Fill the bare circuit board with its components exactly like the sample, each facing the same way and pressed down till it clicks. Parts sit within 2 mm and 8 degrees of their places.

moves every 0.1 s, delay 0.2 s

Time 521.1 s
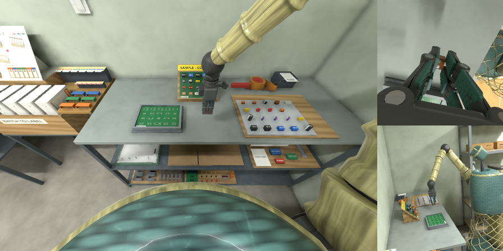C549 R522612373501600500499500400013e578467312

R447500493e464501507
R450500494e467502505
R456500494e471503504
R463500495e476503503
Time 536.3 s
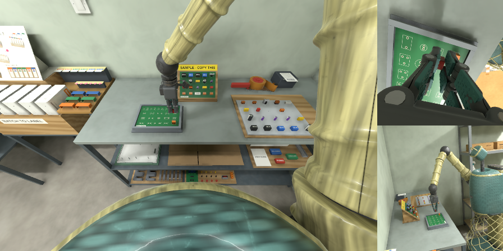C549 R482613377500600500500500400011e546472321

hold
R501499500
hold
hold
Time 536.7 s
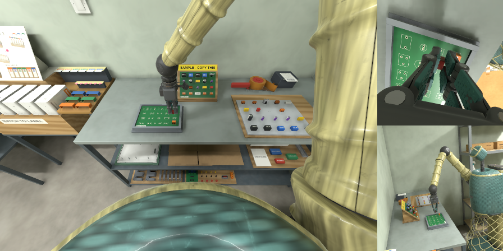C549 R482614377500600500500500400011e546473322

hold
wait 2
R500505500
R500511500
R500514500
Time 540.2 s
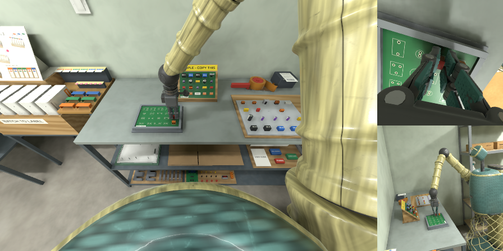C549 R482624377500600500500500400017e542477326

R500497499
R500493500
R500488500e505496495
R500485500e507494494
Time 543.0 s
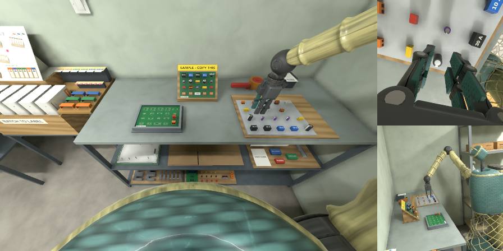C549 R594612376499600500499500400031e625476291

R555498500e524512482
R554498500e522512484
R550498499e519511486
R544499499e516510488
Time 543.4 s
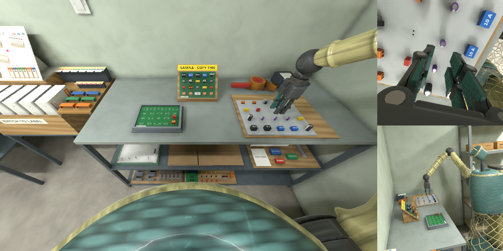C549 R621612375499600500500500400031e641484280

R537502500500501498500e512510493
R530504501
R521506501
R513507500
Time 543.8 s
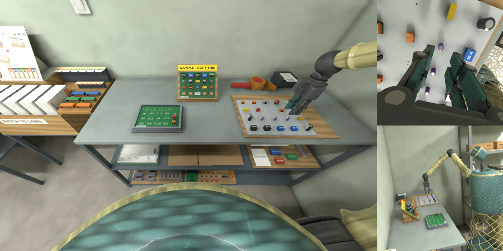C549 R638614375499600500499500400031e647488276

R508508499
R503508500500500500500
R500506500
R500503500e502503501
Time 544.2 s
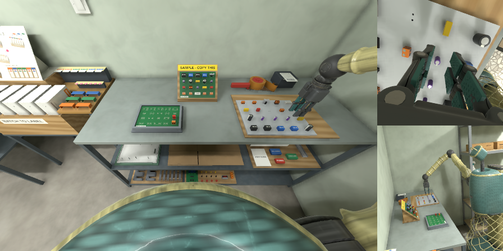C549 R642617375500600500499500400031e649490277

R499501500e502502501
Re501501501
hold
hold
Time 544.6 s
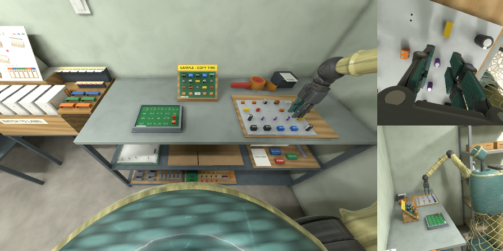C549 R642619375500600500499500400031e649491277

hold
hold
R499498500
hold
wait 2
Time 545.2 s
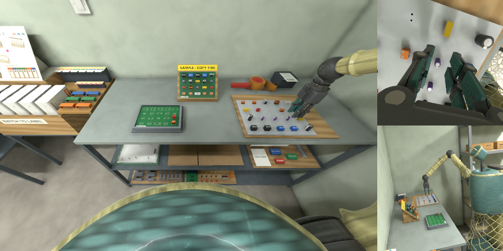C549 R642619375500600500499500400031e649491277

R499506500500499500494
R499512500
R499515499
R499514499e503507507
R499511500e503506505
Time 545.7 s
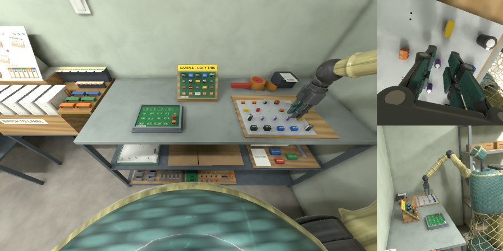C549 R642621375500600500500500400025e649492279

R500506500e501503503
Re500501501
R499500500
R499499500500500500476
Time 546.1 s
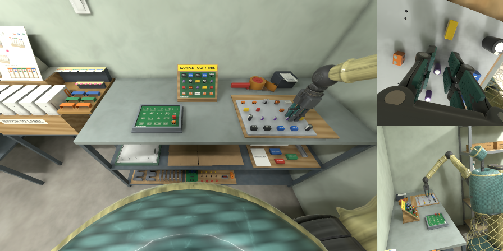C549 R642627375500600500500500400025e650494281

R499499500
hold
hold
hold
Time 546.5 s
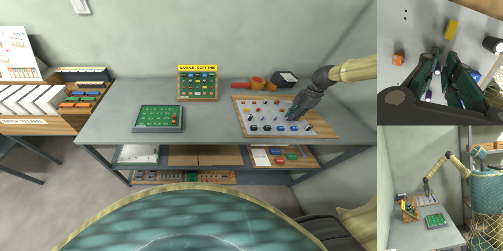C549 R641627375500600500500500400012e650494281

hold
R499495500
R500490499
R499484499e499495492
R496479500e498493492
R490476501e494490493
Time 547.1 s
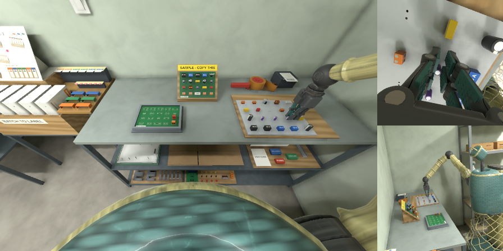C549 R642624375500600500500500400012e650493279

R483476502e491488495
R475478502e488487499
R467482502e485486503
R458489502e482486509
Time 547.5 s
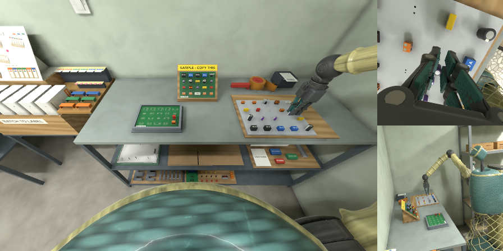C549 R636614376500600500500500400012e646487277

R452495503e480487514
R449498504e478488518
R448499504e477489519
R447500504e476490519
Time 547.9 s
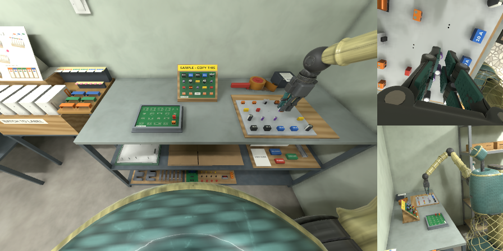C549 R617610377500600500500500400012e636481283

R447500504e475491520
R446500504e473491520
R446499504e472492520
R447499504e471493520
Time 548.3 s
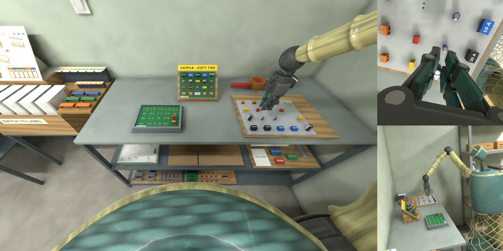C549 R594610379500600500500500400012e623476293

R447500504e470493520
R447500504e469494520
R447499504e468495518
R447499504e468496518
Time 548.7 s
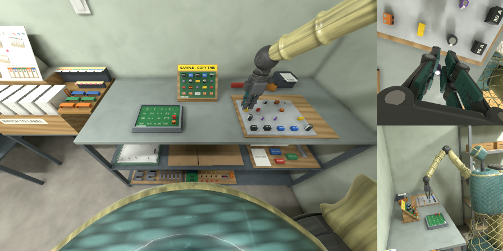C549 R571610380501600500499500400012e609472302

R448500504e467497518
R448500504e466498517
R447499504e466499516
R447499504e466500515
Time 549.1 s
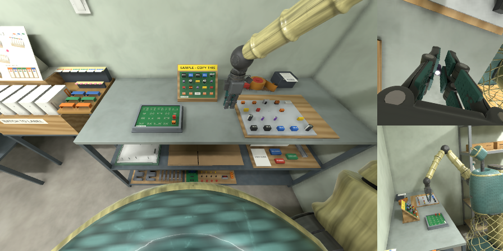C549 R548610382501600500499500400012e593471310

R447500504e465501515
R447500504e465502514
R448499504e465502513
R449499503e466503512
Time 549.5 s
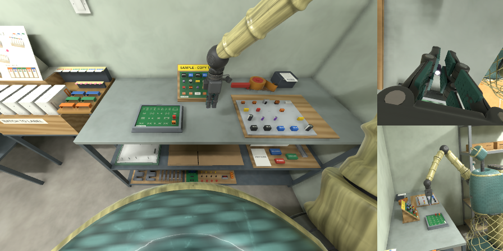C549 R525610384501600500499500400012e576471317

R450499504e466505511
R453500504e468506509
R458501503e472506508
R466501502e477505507
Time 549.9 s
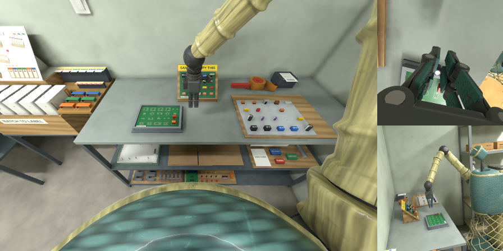C549 R503610385501600500499500400012e560473321

R473503502e481505506
R480505501e486505506
R486505501e490504505
R493504501
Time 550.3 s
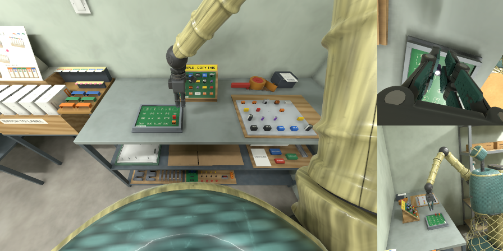C549 R490611386500600500499500400012e553474324

R497505500
hold
R500502500
hold
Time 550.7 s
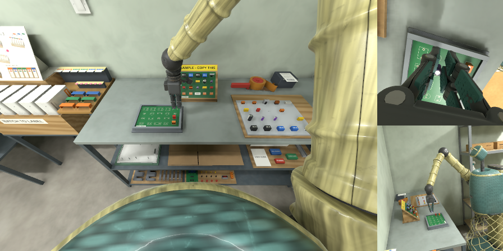C549 R485613387500600500499500400012e549476326

R501500499
hold
hold
hold
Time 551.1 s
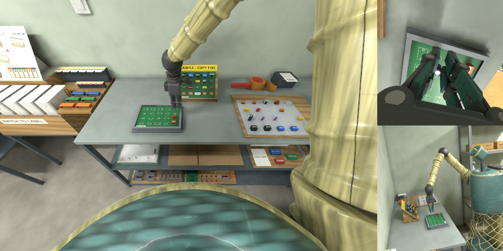C549 R486614387500600500499500400012e549476326

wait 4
R500500501
hold
hold
R499500499
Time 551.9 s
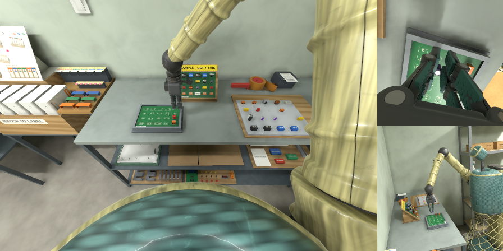C549 R486614387500600500499500400012e549476326

hold
R499500500
R500505500
R500510499
R499513500
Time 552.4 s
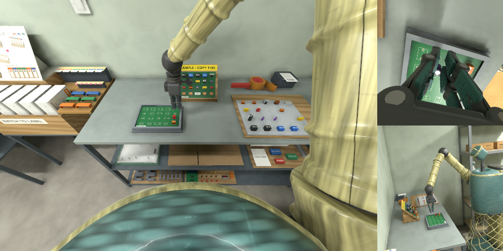C549 R486615387500600500499500400012e549476326

R499513500
R501511500e499506505
R501508500e500505504
R500506500e499503503
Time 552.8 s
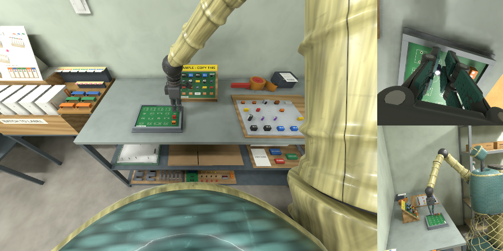C549 R485620387500600500499500400012e546478328

R499505500e497502503
Re498501502
hold
hold
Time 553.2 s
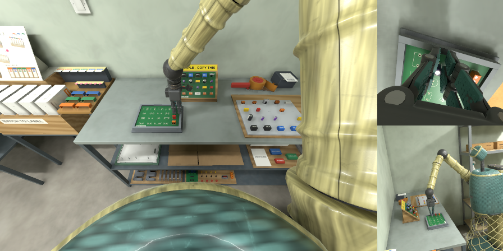C549 R486623387500600500499500400012e546480330

hold
hold
R500504499
R500507499
R500511499
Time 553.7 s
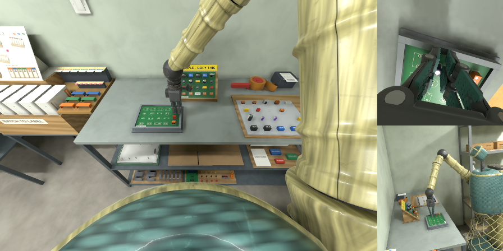C549 R485624387500600500499500400012e546480330

R500513499
hold
R500511500
R500506500
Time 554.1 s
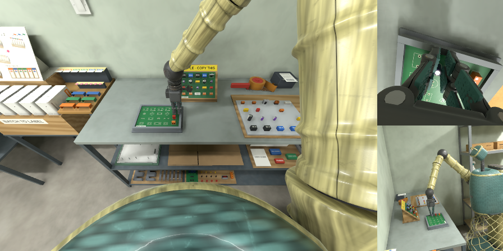C549 R485624387499600501499501400013e546481331

R500502500
R500499500
R500496500
hold
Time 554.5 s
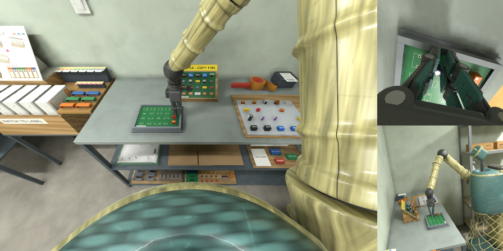C549 R486624387499600500499500400012e546480330

hold
R500499500
hold
hold
R500501499e503502502
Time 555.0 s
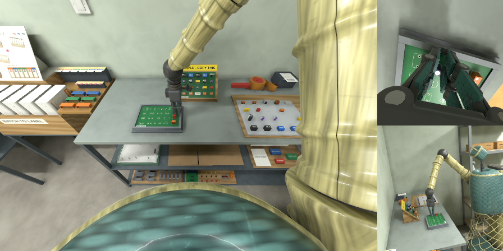C549 R486623387500600500499500400012e545480329

R500502499500500500510
R500501500500500500507
hold
hold
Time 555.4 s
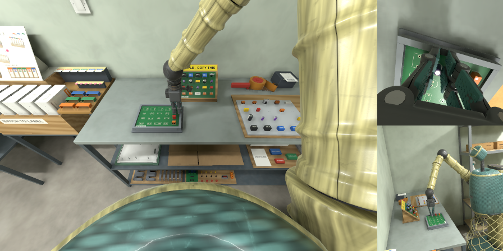C549 R486624387500600500499500400020e546480330

hold
R499497500
R499493500
R500488500
R501485500
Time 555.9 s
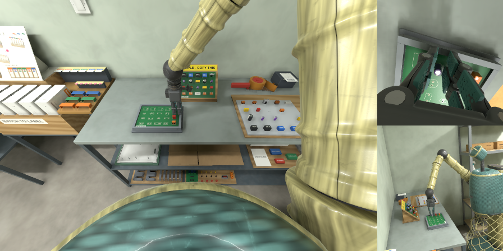C549 R485623387500600500499500400020e546480329

R503483500
R507483501500500500513e514494494
R516484503
R524487505
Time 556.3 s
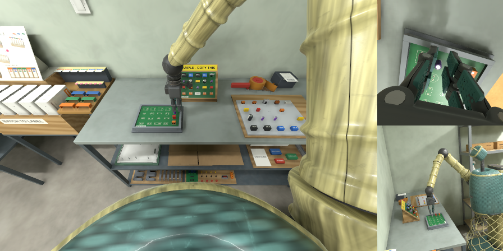C549 R487616387500600500499500400019e550477326

R532492506
R539496507e530498498
R546498509e536500498
R550499509e536501497
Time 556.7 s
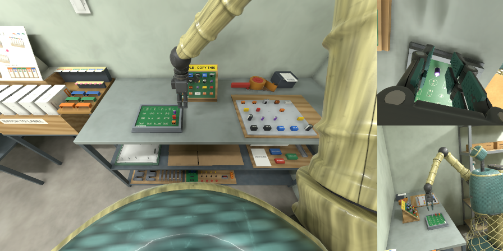C549 R499612389500600500499500400033e561474324

R551499509e535501496
R550499509e534502495
R551500509e534503494
R551500509e534504494
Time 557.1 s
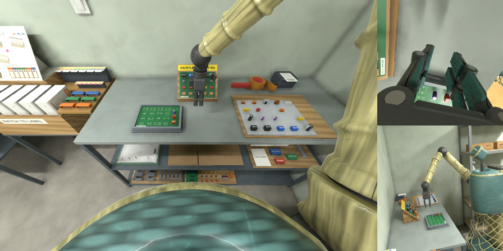C549 R517612393500600500499500400033e573475323

R551499510e533504493
R550498510e532505493
R550498509e532506492
R551499509e531507492
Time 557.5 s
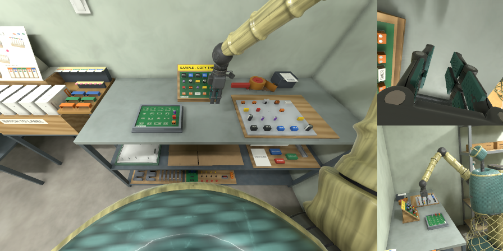C549 R543612397499600500499500400033e593477319

R551499509e530508492
R550499509e529509492
R549499510e528510493
R550499510e527510493
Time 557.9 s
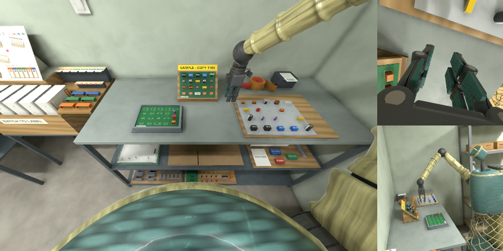C549 R566612401499600500500500400033e608481315

R550499509e526510492
R550499509e525511492
R549498509e523512493
R548499509e522512494
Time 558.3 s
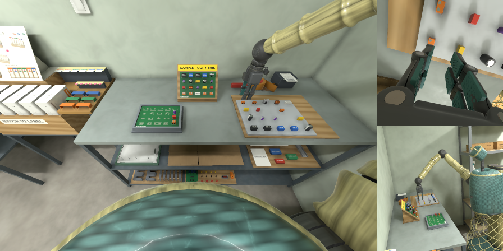C549 R585612405499600500499500400033e617485312

R544500508e519512495
R539500507e516511497
R532501506e513510498
R526503505e510509500
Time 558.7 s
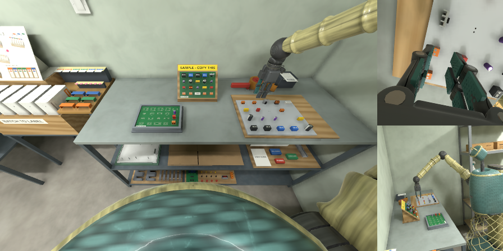C549 R606612409499600500499500400033e628491309

R519505504e507508501
R512506502e504506502
R506506501e502504503
R502505500e501503503
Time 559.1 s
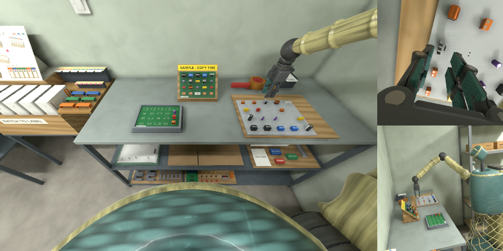C549 R619614411499600500499500400033e633496309

R500504500
R499503500
hold
hold
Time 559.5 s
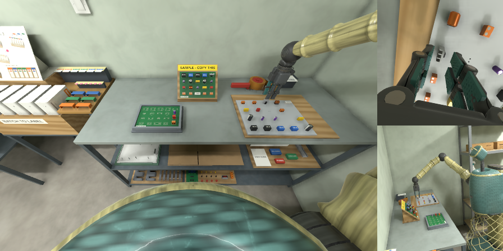C549 R621617411500600500499500400033e634497310

hold
R499499500
R499500500500500500494
R500504500
R501509499
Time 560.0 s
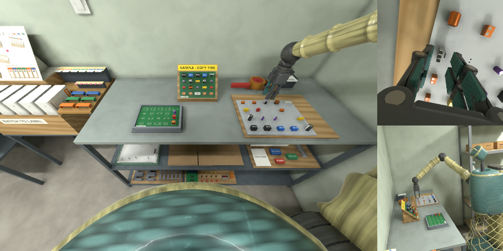C549 R620617411500600500499500400033e634497310

R502513499
R501513499
R500509500500501500500
R499505500
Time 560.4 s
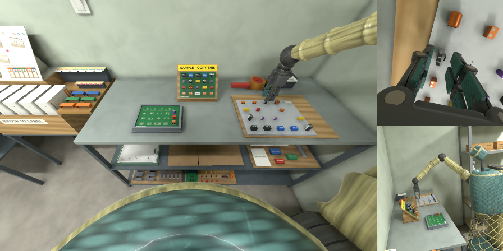C549 R621622411500600500499500400026e634499312

R500501499
hold
hold
R499499500500500500474
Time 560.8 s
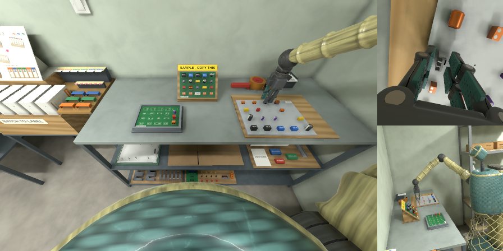C549 R621624411500600500498500400027e634499313

hold
R499499500
R500499500
hold
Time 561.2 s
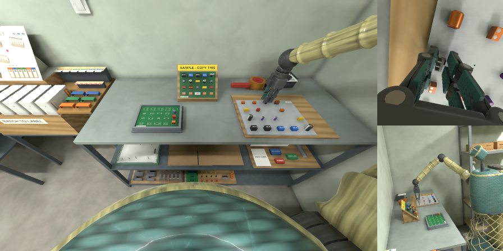C549 R621624411500600500498500400011e634499313

hold
R498499500e502502500
R499499499
hold
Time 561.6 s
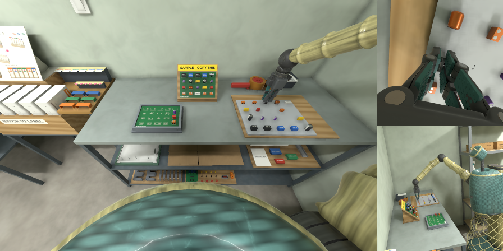C549 R621624411500600500498500400011e634499313

hold
R499495500
R499490500
R499484500
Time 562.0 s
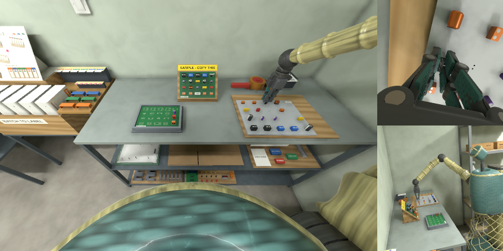C549 R621623411500600500499500400011e634499312

R497480499
R489478499e496490494
R481477499e493488495
R474479497e488486497
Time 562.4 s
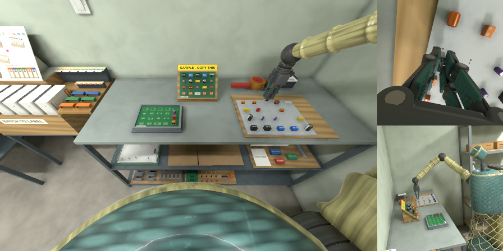C549 R620617411500600500498500400011e633497310

R466482496e484485499
R457489495e480486503
R450495495e477487507
R446498495e475488509
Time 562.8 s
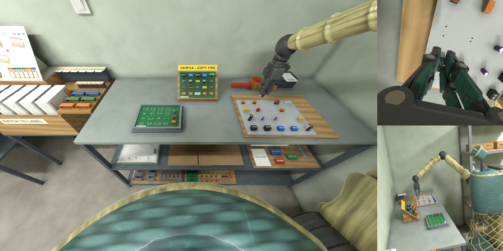C549 R605608410500600500498500400011e626489309

R445499494e473488510
R445500494e472489510
R445500494e471490510
R444499495e470491511
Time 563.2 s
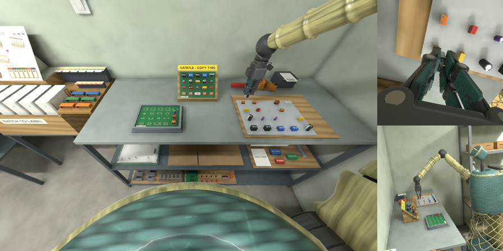C549 R581608407500600500498500400011e613483314

R444499494e469492511
R445499494e468493510
R445500494e468495510
R445500494e467495510
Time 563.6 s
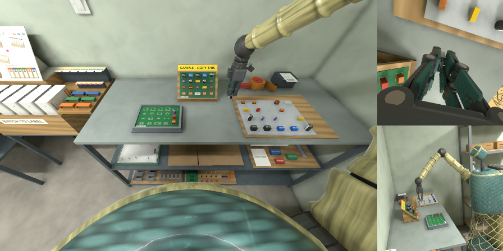C549 R559608405500600500499500400011e602480317

R445499494e466495510
R445499494e466497509
R445500494e465498508
R445500494e464499508
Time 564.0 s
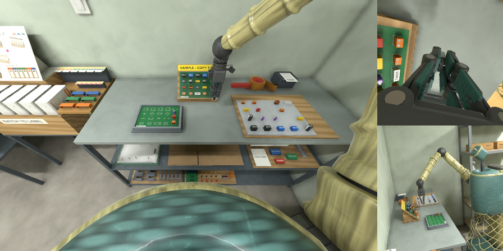C549 R532608402501600500499500400011e583477323

R446499495e464499507
R446499494e465501507
R447500494e466502506
R452500495e468503505
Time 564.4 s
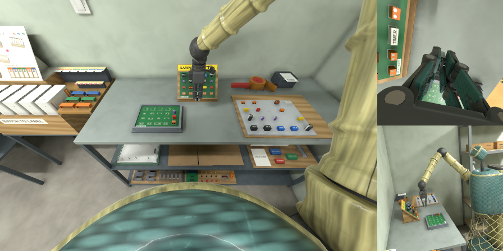C549 R511608400500600500498500400011e570477325

R457500496500499500500e471503504
R464501496e476503504
R471504496500500501500
R479505497
